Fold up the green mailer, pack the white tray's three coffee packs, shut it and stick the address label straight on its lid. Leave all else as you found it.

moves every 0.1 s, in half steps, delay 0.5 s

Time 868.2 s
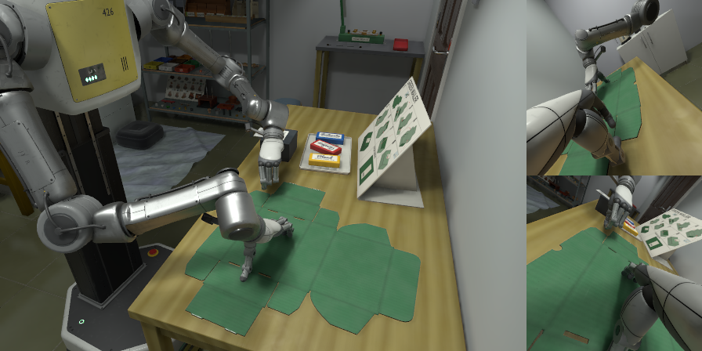C532 R496660412500600499556501583104t506460614i525642612m507643611r488643608e398616394 L499652479497598479510521597007t517467622i518432623m507453580r489456572e464596589

R496522499 L497518494
R497528500i500500501 L496532490
Rm499497504 L494524486
R496528499t500501501 L494508483
Rm498497505 L494500483
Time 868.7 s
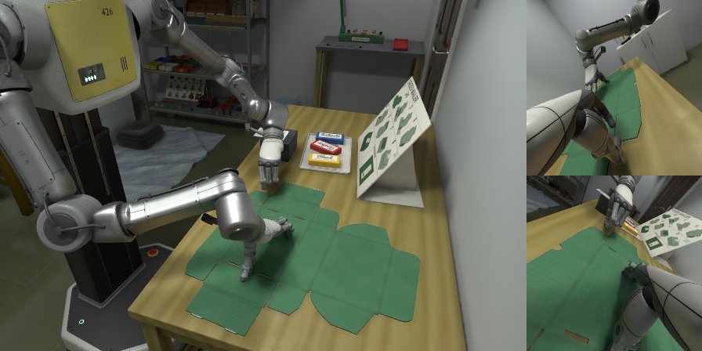C532 R496660412500600499556501583104t506460614i525642611m507643611r488643608e398616394 L499652479497598479510521597007t517467622i518432623m507453580r489456572e464596589

L493500485
Rm498497506 L494498489t501495500
L494496492500500500500t502492499
L496492493t502490499
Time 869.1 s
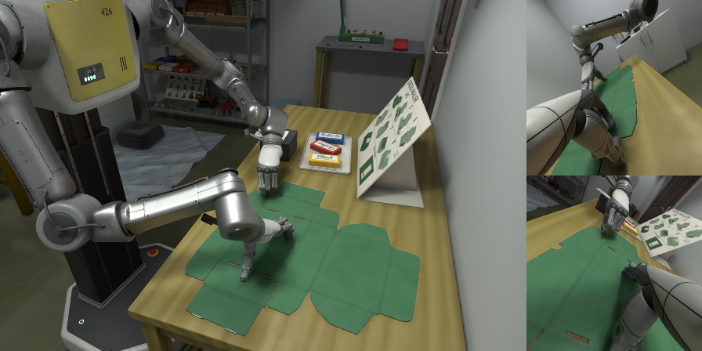C532 R496660412501600498556501583104t506460614i525643611m507643610r488643608e398616394 L498657477497598479510521597009t517468622i518432623m507453580r489456572e464599586

Ri500499500 L497488492t502489498
Rm497496505 L497480492t503487497
L496474490t503486497
L493470485t503484496
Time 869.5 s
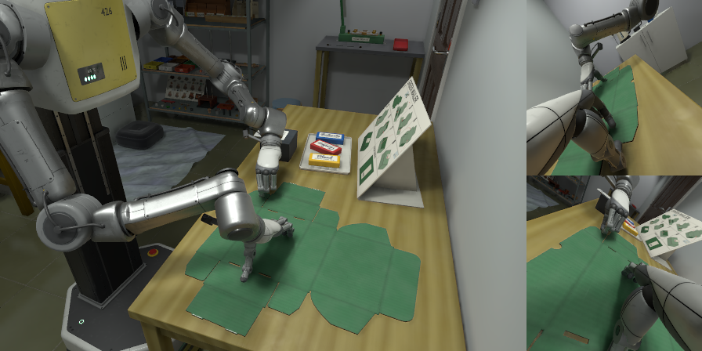C532 R496660412501600499556500583104t506460614i525643612m507643611r488643608e398616394 L497656475498598480510520597014t516473623i518432623m507453580r489456572e464599585

L490464479t503484496
Rm497496506 L488460472t503483495
Rt500502502 L485460463t504482495
Rm497496506 L479466452t504481495
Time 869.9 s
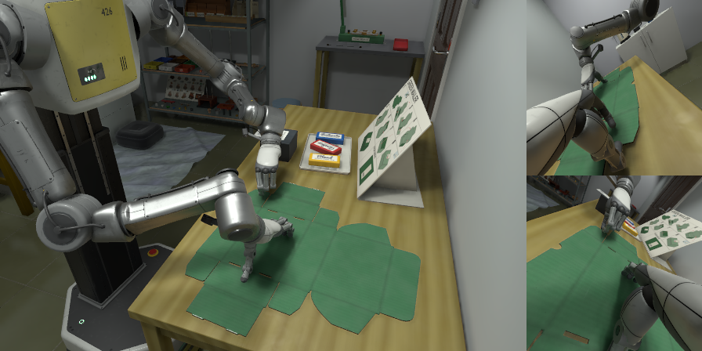C532 R496660412501600499556500583104t506460614i525642612m507643611r488643608e399616394 L497653475498598480510520597014t516473624i518432623m507453580r489456572e464599586

Ri500501500 L475474442t503483496
Rm497495505 L475488437500496500500
L475498440503490500500t500499501
L474508444504490499500t499503503
